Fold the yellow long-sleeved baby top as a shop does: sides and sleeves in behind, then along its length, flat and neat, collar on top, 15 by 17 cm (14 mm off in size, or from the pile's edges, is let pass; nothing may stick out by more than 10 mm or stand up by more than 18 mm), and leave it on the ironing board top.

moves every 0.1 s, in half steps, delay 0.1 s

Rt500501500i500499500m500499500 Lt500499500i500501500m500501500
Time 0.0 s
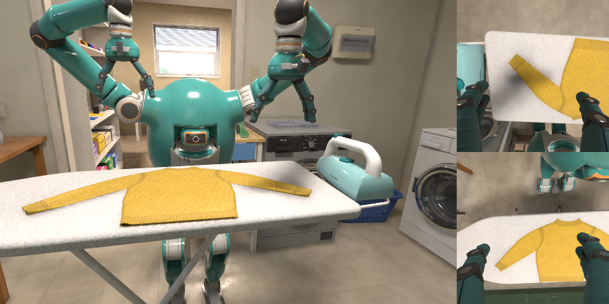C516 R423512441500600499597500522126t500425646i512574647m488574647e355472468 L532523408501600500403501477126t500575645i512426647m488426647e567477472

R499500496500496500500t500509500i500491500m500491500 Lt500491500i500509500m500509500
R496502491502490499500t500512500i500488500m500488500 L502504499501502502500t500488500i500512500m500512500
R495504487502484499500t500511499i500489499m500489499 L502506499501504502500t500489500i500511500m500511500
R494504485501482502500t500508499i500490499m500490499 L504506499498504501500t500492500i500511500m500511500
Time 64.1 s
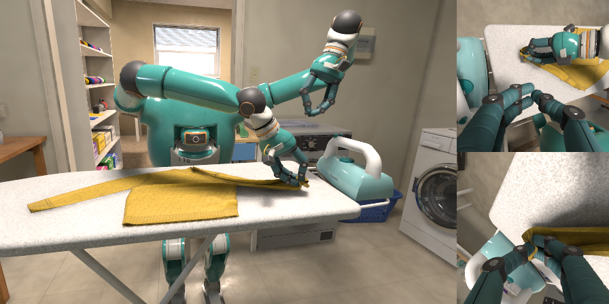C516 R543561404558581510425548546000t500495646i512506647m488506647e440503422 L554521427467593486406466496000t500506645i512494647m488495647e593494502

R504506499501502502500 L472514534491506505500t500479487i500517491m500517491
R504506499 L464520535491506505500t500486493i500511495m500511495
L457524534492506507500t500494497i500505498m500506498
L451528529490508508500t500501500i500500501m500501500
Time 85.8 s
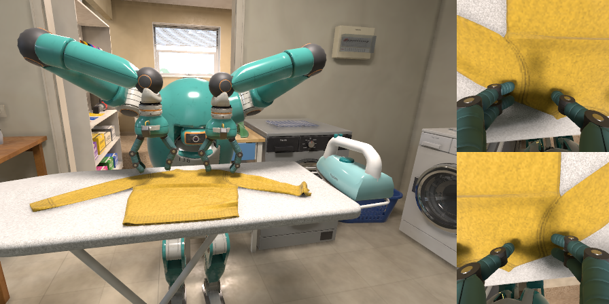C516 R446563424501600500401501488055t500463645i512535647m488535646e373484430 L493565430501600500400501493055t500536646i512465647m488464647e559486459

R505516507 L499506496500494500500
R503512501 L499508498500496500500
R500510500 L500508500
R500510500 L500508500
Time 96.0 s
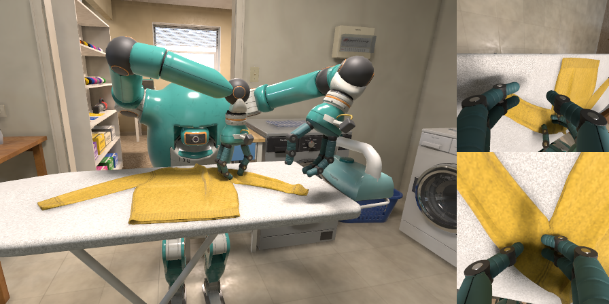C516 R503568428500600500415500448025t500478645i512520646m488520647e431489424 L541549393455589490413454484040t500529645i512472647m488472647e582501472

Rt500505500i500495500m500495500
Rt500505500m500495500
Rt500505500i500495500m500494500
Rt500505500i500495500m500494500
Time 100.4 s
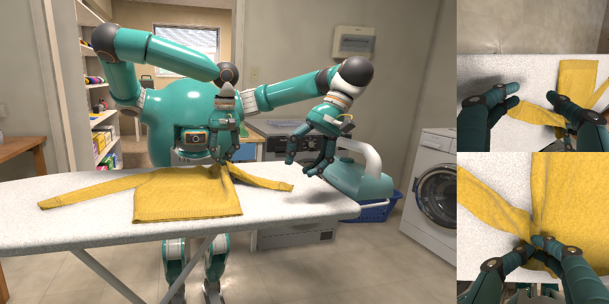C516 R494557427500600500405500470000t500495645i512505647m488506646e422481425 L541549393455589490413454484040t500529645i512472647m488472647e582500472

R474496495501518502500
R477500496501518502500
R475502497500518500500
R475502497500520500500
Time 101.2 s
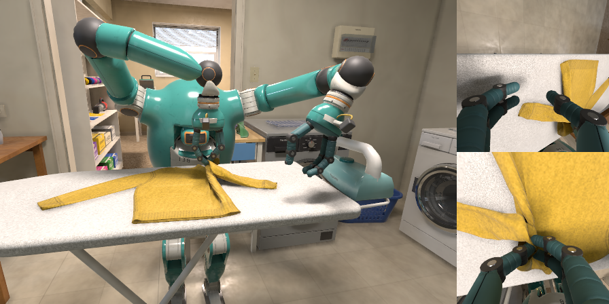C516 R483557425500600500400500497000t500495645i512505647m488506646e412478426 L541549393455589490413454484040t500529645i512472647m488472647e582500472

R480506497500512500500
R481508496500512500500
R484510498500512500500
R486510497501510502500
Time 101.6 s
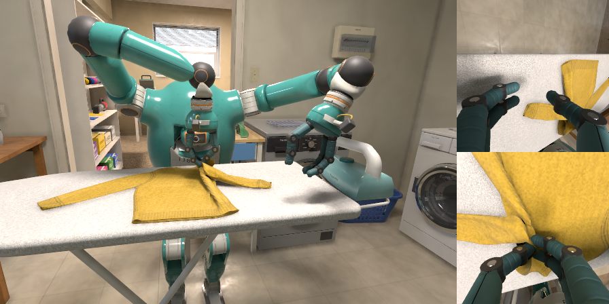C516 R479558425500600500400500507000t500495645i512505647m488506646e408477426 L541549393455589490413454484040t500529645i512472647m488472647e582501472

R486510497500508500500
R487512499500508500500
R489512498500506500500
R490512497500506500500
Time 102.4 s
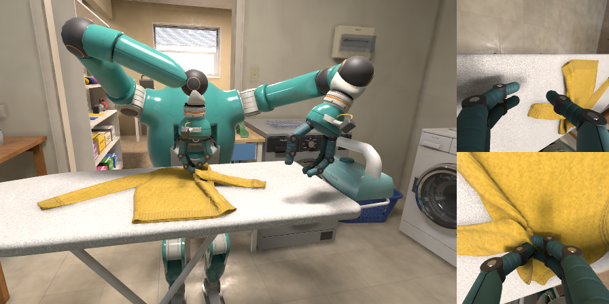C516 R474563424500600500401500516000t500495645i512505647m488506645e405478425 L541549393455589490413454484040t500529645i512472647m488472647e582501472

hold
hold
R502498499 L493504503501498502500t500499500i500501500m500501500
R502496499 L482508505501496502500t500496499i500504499m500504499
R503496501499498498500 L476510505501494502500t500499500i500501500m500501500
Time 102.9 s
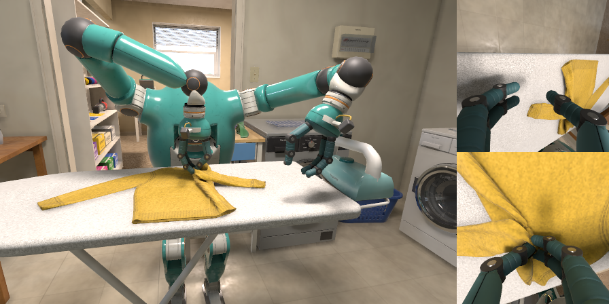C516 R474563424500600500401500516000t500495645i512505647m488506645e404478425 L539550393454588489413453483039t500528645i512473647m488473647e582501472

R503496501 L472510504501492502500t500496499i500504499m500504499
R502494499501498497500 L470512505499492503500t500500501i500499500m500499500
R502494499500498496500 L469514508500492504500i500499500m500499500
R502494499 L468516506501492504500
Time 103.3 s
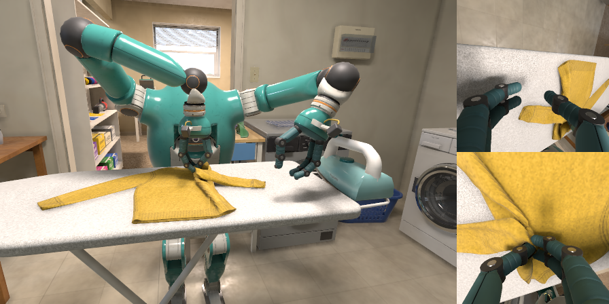C516 R475561424502600501401502515000t500495645i512505647m488506645e404478425 L533552394454588487415452479034t500526645i512475646m488475646e583501473

R503494501501498497500 L465516505501492502500t500501500
R503494501501498497500 L464516505501492502500
R502494499500498496500 L465516505500490504500
R502492499500498496500 L465516503500492504500
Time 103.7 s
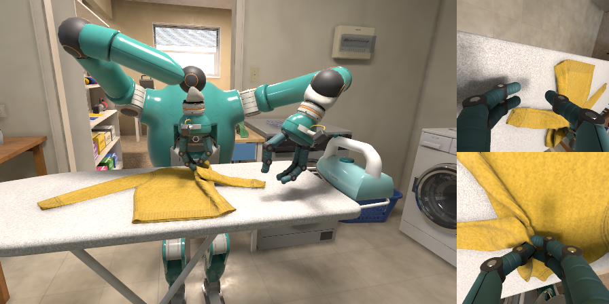C516 R476560424504600501401504513000t500495645i512505647m488506645e403478425 L526555395453587484418450473036t500527646i512474646m488474646e583501473

R503492501500498496500 L466516500501492502500e494494496
R504492500500498496500 L466516500501494502500
R504494500500498496500 L468514500499494503500
R503494501501498497500 L470516499499494503500
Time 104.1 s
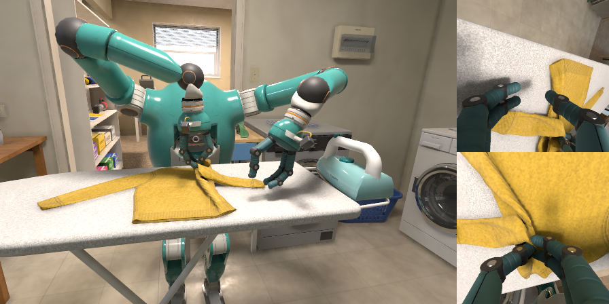C516 R476558424508600501401508512000t500495645i512505647m488506645e401478426 L518559395452586482420449469036t500527646i512474646m488474646e582501472

R502494499501496497500 L470516499499494503500
R502492499500498496500 L471514498
R503494501500498496500 L472512500501496502500
R504494500 L474512499501496502500
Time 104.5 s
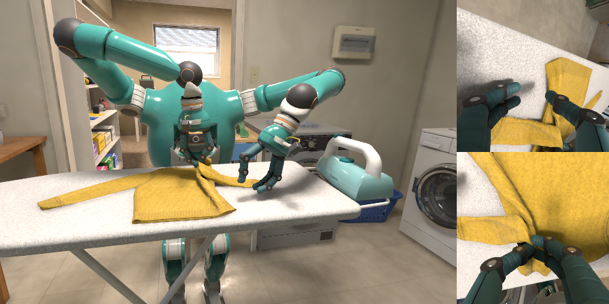C516 R477557424510599502401510510000t500495645i512505647m488506645e399478425 L512562395451585479422447466036t500527646i512474646m488474646e580501470

R504494500501498497500 L478512498499496503500
R502494499501498497500 L480512497498496501500
R500496500501498497500 L482510498
R500496500 L484508498498498501500
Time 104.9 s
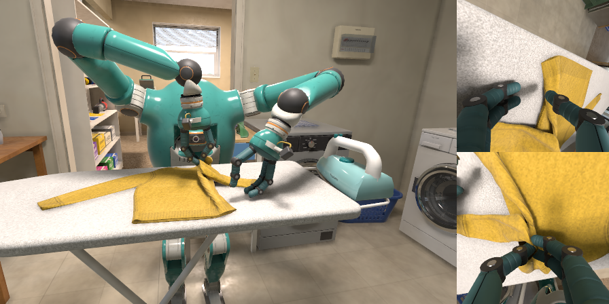C516 R477556424512599502401512508000t500495645i512505647m488506645e399478425 L507565394451584477424446464036t500527646i512474646m488474646e579502468

R502496499499500498500 L486506497
R502498499499500498500 L493504498
hold
hold
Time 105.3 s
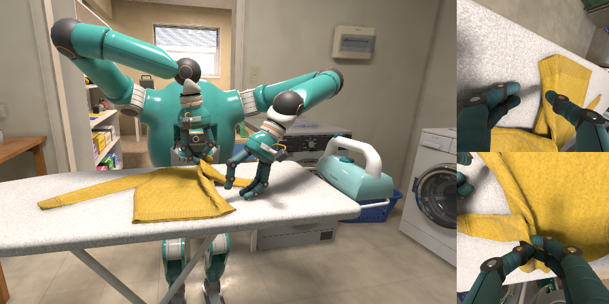C516 R478555424513599502401513508000t500495645i512505647m488506645e398479426 L505566394451584476424446464036t500527646i512474646m488474646e578502466

hold
L499498496503498497500t500495500i500504500m500505500
L500494494503496492500
R500502500 L496492491505496490500t500495500i500504500
R502502499 L496494491506496489500t500497499i500501500
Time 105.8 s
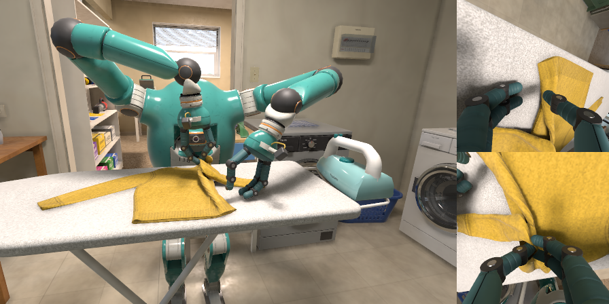C516 R478555424513599502401513508000t500495645i512505647m488506645e398479426 L505565393455586477423449462029t500523646i512477646m488478646e576501465

L498494490508496488500t500490497i500507498m500507498
L498496490508496486500t500497499i500501500m500501500e469478482
R500502500 L496494489506496487500t500493498i500505499m500505499
L494494490508494486500t500505502i500499501m500498501
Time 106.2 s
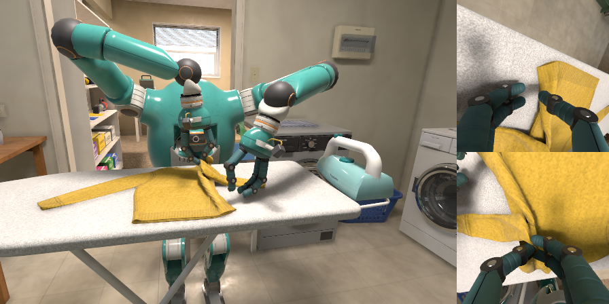C516 R478555424513599502401513508000t500495645i512505647m488506645e398479425 L505564391463591481420459457019t500517644i512481646m488482646e571498462

R502502499 L495496487508494486500
R501502497 L495498487507494484500
L493498488508494486500
R500502500 L493498488508494486500
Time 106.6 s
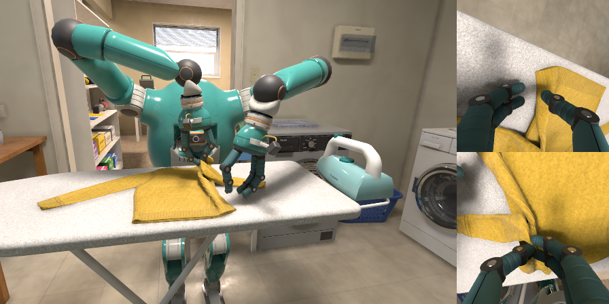C516 R478556423513599503401513508000t500495645i512505647m488506645e399479425 L504563388474595484418470451024t500521646i512480646m488480646e564494457

R502502499 L491500487509492486500
L488502485509492486500
R499502498 L488504485509492486500
R500502500 L489506487509492486500
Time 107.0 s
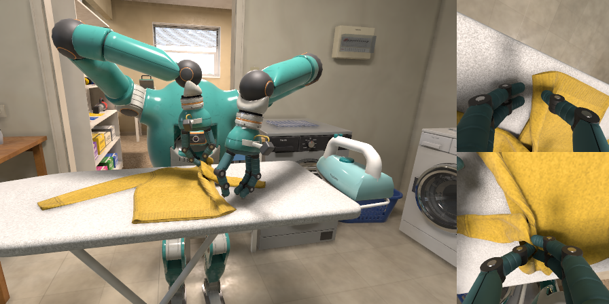C516 R478556423513599502401513508000t500495645i512505647m488506645e399479425 L502563385484598490418481445024t500521646i512480646m488480646e555493452

R502502499 L489506487508492488500
R502502499 L491506488506494489500
L495508491503496492500
R500502500 L496508495502496495500
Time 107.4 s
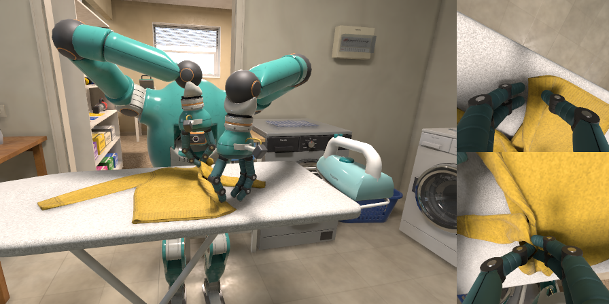C516 R479557423513599503401513508000t500495645i512505647m488506645e399479425 L500565383493600495420492440024t500521646i512480646m488480646e545494448

R502502499 L497508499
R502502499 L498508501
L500510500
R500502500 L500510500
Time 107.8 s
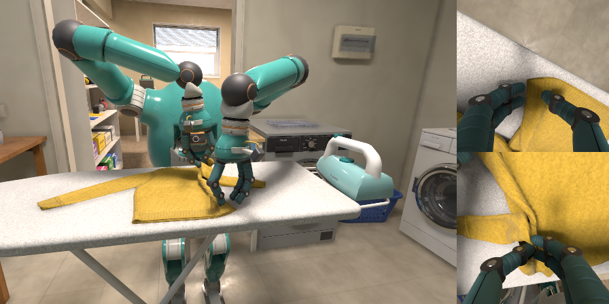C516 R479557423513599503401513508000t500495645i512505647m488506645e399480425 L500566383495600496421493439024t500521646i512480646m488480646e543495447

L500510500
R500502500 L500512500
R501502497 L500510500
Re501494504 L500508500
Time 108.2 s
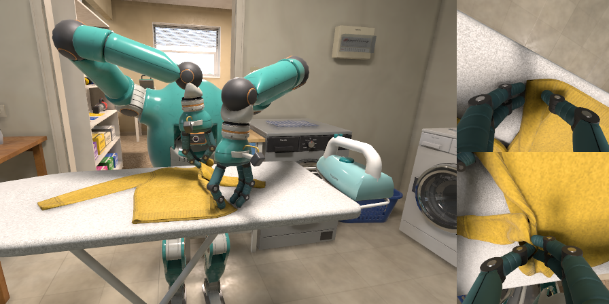C516 R479558423513599503401513508000t500495645i512505647m488506645e399480425 L500569383495600496421493439024t500521646i512480646m488480646e543496446

hold
hold
hold
L499504498t500495500i500503501m500503501
L497504499502500499500i500504501m500504501
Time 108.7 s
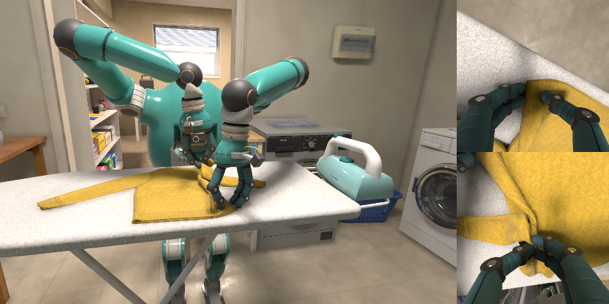C516 R479558423514599502401513508000t500495645i512505647m488506645e400479425 L500569383495600496421493439024t500521646i512480646m488480646e544496446

L497504497t500494500i500505500m500505500
R500500500 Lt500494500i500506500m500506500
L497504497501500497500t500494500i500506500m500506500
L495504498t500494500i500505500m500505500
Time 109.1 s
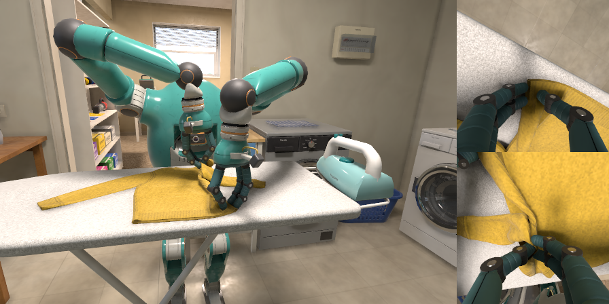C516 R479558423513599502401513508000t500495645i512505647m488506645e400479425 L499569382496600496421494439011t500514646i512486647m488486647e542497446

L495502498t500494500i500505500m500506500
L497502499502500499500t500494500i500506500m500506500
L497504499t500494500i500506500m500506500
L497504499501500497500t500493499i500506499m500506499
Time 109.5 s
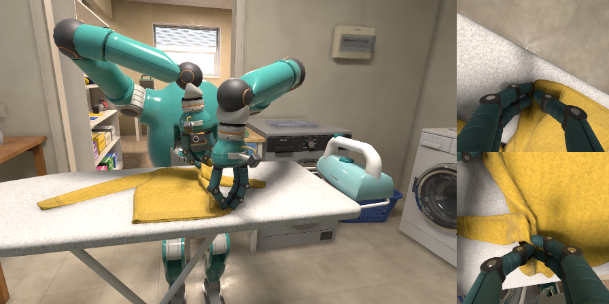C516 R479558423513599502401513508000t500495645i512505647m488506645e400479425 L498569381497600497421496439000t500508646i512492647m488492647e541497445

Lt500498499i500506499m500507499
L500504500502500499500t500497499i500504500m500505499
Lt500487494i500509496m500510495
Lt500477487i500516491m500517491
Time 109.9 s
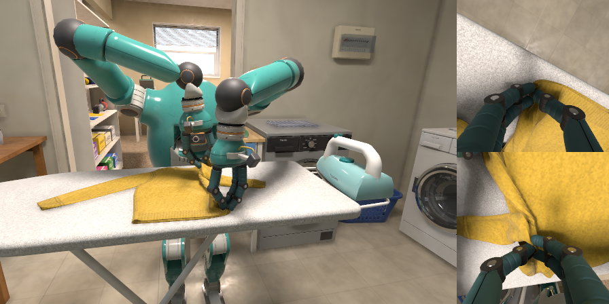C516 R479558423513599502401513508000t500495645i512505647m488506645e400479425 L498568381497600498421496439000t500507647i512495648m488494648e540497445

Lt500470481i500522487m500523487
Li500521488
Lt500474483
hold
Lm500521488
L500500500500502500500
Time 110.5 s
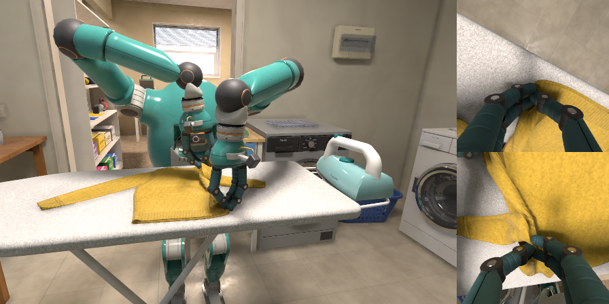C516 R479558423513599502401513508000t500495645i512505647m488506645e400479425 L498569381497600498421497439000t500503645i512496647m488495647e539497445

L501496497500504500500
L501490497500506500500
L500486496500508500500
R497500499 L499484496500508500500m500513492
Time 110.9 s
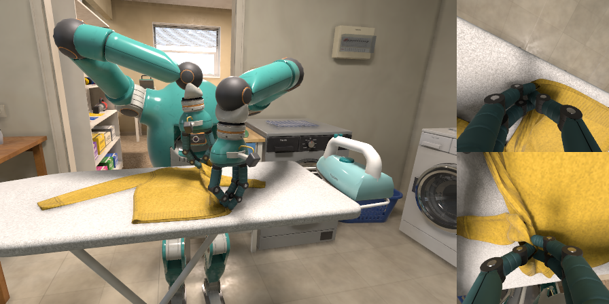C516 R479558423513599502401513508000t500495645i512505647m488506645e400479425 L498567381497600498419497442000t500501644i512496647m488504643e539497445

L499486496502510499500
R497502499 L498486494502510499500
L498488494501510502500
R497502499500502500500 L500490494500512500500
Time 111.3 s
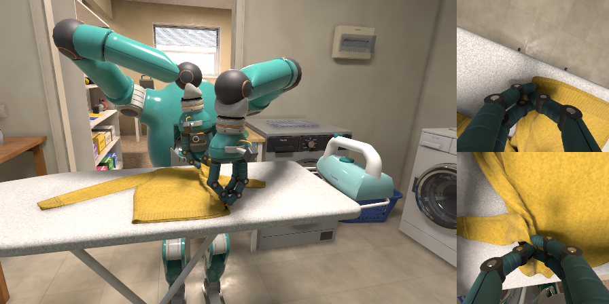C516 R479558423513599502401513508000t500495645i512505647m488506645e399479425 L498564380497600499415497448000t500501644i512496647m488505642e538497444

L500492494500512500500
R497500499 L493494494500512500500
R497502499 L491494493500514500500
R497502499500502500500 L490496491498514501500
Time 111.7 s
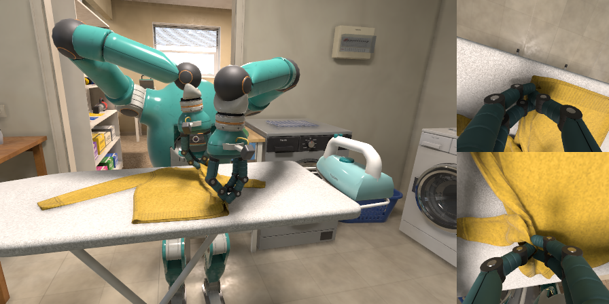C516 R478558422514599502401513509000t500495645i512505647m488506645e399479425 L497563379497600500410497455000t500501644i512496647m488505642e536498444

R496502500 L488496492498512501500
R496504500502502499500 L488498492500512500500
R496506500502502499500 L486498492500512500500
R495506498500502500500 L487500494500510500500
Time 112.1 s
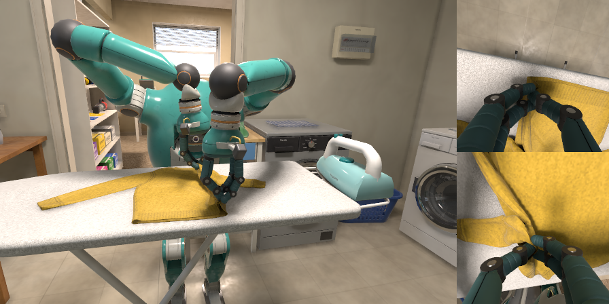C516 R477559422514599503401514510000t500495645i512505647m488506645e398479425 L495562377497600500407497464000t500501644i512496647m488505642e533499443

R496506500500504500500 L490502495499508498500
R496506500 L490504497499506498500
R496506500500502500500 L490504497498506501500
R496506500500502500500 L491506499
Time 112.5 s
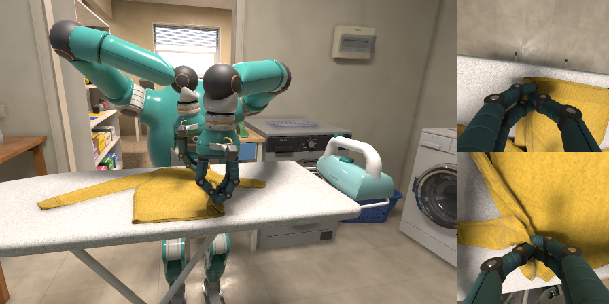C516 R476560422514599503402514512000t500495645i512505647m488506645e397480425 L492562376497600499405497470000t500501644i512496647m488505642e530500442

R496506500 L493508498500504500500
R496506500500502500500 L493506498500504500500
R497504499500504500500 L493506498
R497504499 L496504500500502500500
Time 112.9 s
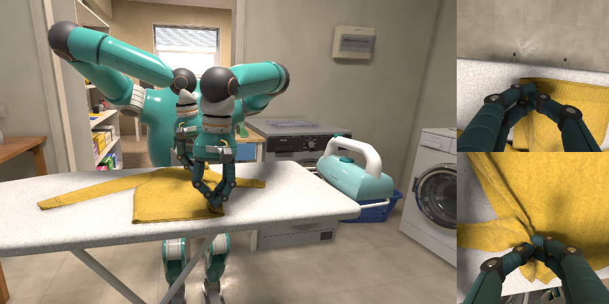C516 R475561422514599502402513514000t500495645i512505647m488506645e397480425 L491563376497600499404497473000t500501644i512495647m488505642e529501441

hold
hold
hold
L500504500501500502500t500479486i500519489m500509494
L501506502500500504500t500493494i500507495m500497500
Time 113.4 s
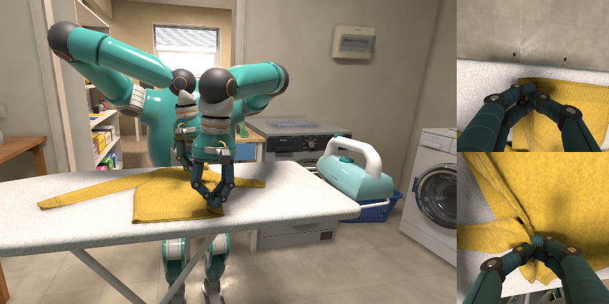C516 R475562422514599502402513515000t500495645i512505647m488506645e396480425 L490564376497600499404497473000t500501644i512495647m488505642e528501441

L501506502500500504500t500516502i500485502m500484503
L501504502498500505500t500524504i500480504m500477504
L499506503498500507500t500523504i500475504
L499504503500500506500t500523505
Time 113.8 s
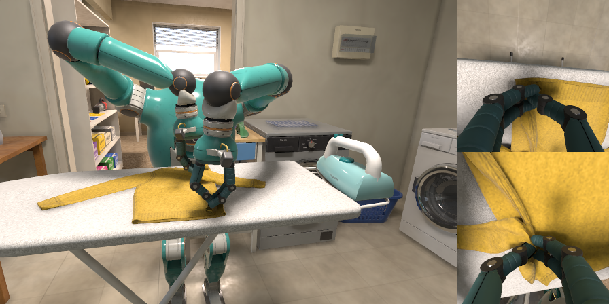C516 R475562422514599502402513515000t500495645i512505647m488506645e396480425 L490565376493600498404493473000t500505641i512498642m488493643e531502442

L498502501500500504500t500512502m500489502
L498502501500500504500i500495501m500495500
L499502503498500507500
L499502503498500507500
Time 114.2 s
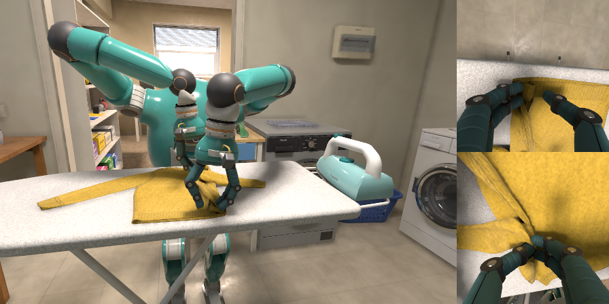C516 R475562422514599502402513515000t500495645i512505647m488506645e396480425 L490566376489599498404489473029t500524645i512477646m488478647e533502442

L497500503498500507500
L495500504500500506500
L496500501500500504500e503494501
L496500500500500504500
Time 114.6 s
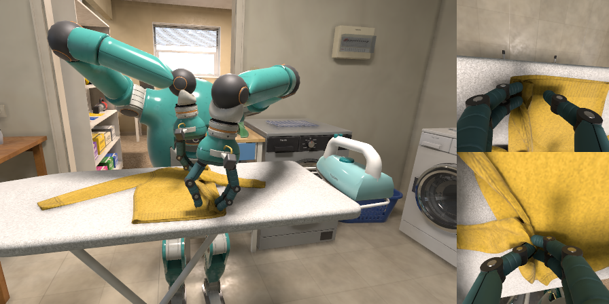C516 R475562422514599502402513515000t500495645i512505647m488506645e396480425 L489566377484599497405484473030t500524646i512477647m488477646e537502442

L494500500
L494502502499500503500
L494500502499500503500
L494500500499500503500
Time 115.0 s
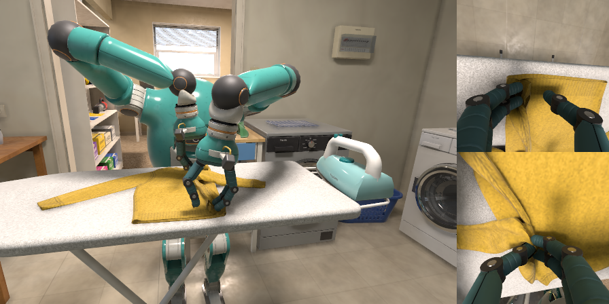C516 R475562422514599502402513515000t500495645i512505647m488506645e396480425 L488566377482598497405482474030t500524646i512477647m488477646e537502443

L492500501500500504500
L491500499
L491500499499500503500
L489500500
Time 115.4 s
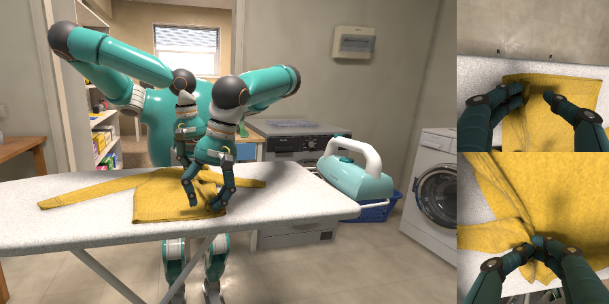C516 R475562422514599502402513515000t500495645i512505647m488506645e396480425 L486566377480598496406479474030t500524646i512477647m488477646e537502443

L489500500501500502500
L489500500501500502500
L489500500499500503500
L487500499499500503500
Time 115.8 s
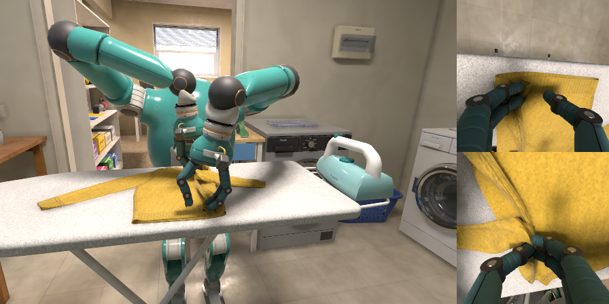C516 R475562422514599502402513515000t500495645i512505647m488506645e396480425 L484566377479598496406478474030t500524646i512477647m488477646e536502442

L487500499
L487500499501500502500
L486500497
L486500497
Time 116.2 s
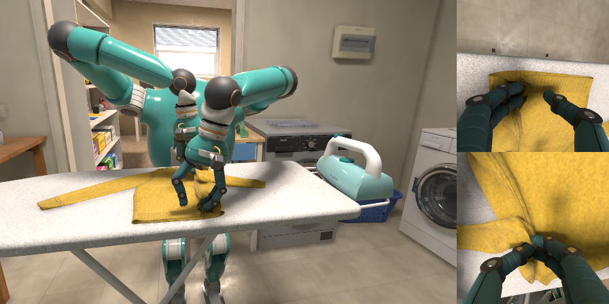C516 R475562422514599502402513515000t500495645i512505647m488506645e396480425 L481566377477597496406477474030t500524646i512477647m488477646e535503442

L485500499
L485500499
hold
L497500499
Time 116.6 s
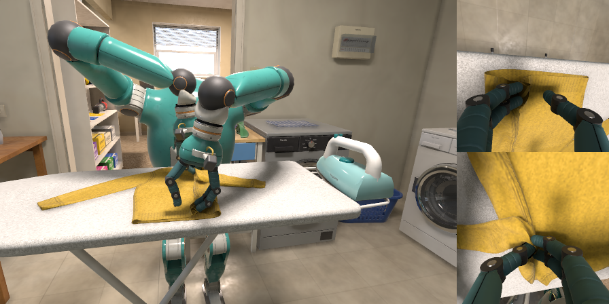C516 R475562422514599502402513515000t500495645i512505647m488506645e396480425 L478566376477597496406477474030t500524646i512477647m488477646e532503441

hold
hold
L500496500
L500492500
L500488500
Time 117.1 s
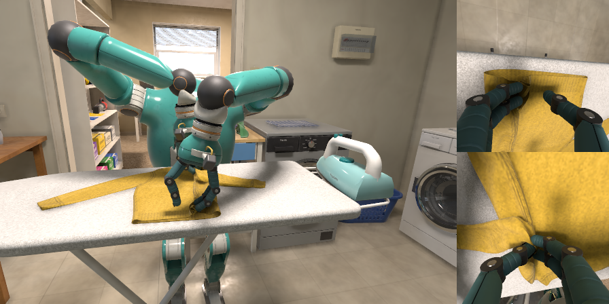C516 R475562422514599502402513515000t500495645i512505647m488506645e396480425 L478566376477597496406477474030t500524646i512477647m488477646e532503441

L502486499
L503484501
L503484501
L503486501
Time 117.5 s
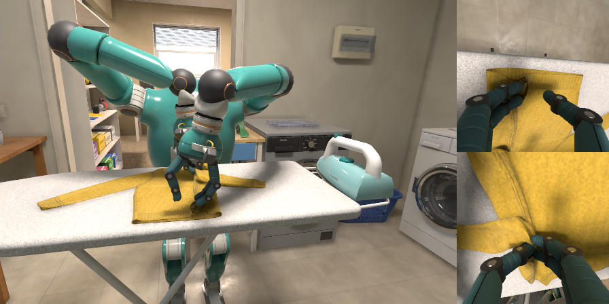C516 R475562422514599502402513515000t500495645i512505647m488506645e396480425 L478562376477597496406477474030t500524646i512477647m488477646e532502442

L503486501
L503484503
L503484503
L506484504
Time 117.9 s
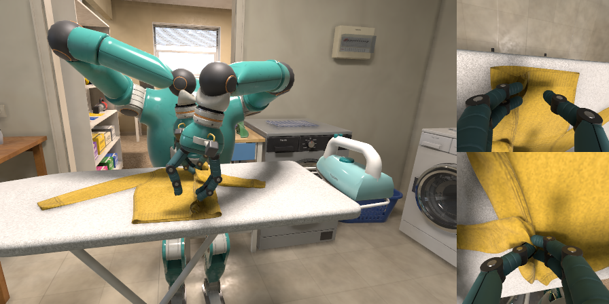C516 R475562422514599502402513515000t500495645i512505647m488506645e396480425 L479559377477597496406477474030t500524646i512477647m488477646e532500442

L511484506498502501500
L520482514498504501500
L531482518499506498500
L539482524499508498500
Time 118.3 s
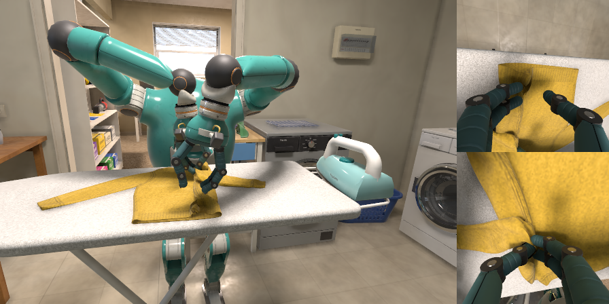C516 R475562422514599502402513515000t500495645i512505647m488506645e396480425 L481556378477597495406476475030t500524646i512477647m488477646e536498444

L542484527497508499500
L546484531497510499500
L549486533499512496500e549480528
L550488534499512496500e544480526
